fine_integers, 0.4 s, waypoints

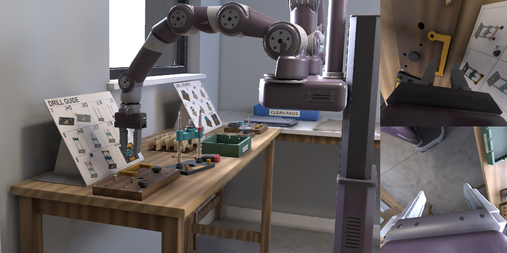R 51 -462 306, 0 0 -100, 96 -27 0, 94. L 562 143 95, 0 1 -100, 100 1 0, 36. Base. Camera -156 1529 407, 34 -93 -15, -94 -35 2
5066,-46194,30561,24997,19021,42,9400,56178,14333,9538,-22068,-22321,-110,3643,0,0,0

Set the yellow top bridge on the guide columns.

5100,-46193,30557,25001,19018,42,9400,56335,13935,3578,-22062,-22312,-93,3643,-18,1,0
